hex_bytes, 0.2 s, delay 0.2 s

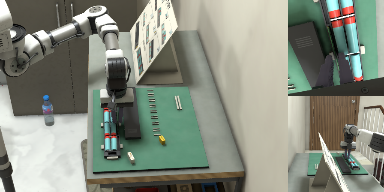R -69 1072 1197, 0 100 1, -100 0 -9, 12. Camera 1115, 2 63 78, 100 -2 0

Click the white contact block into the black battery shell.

8357F1775800802873874
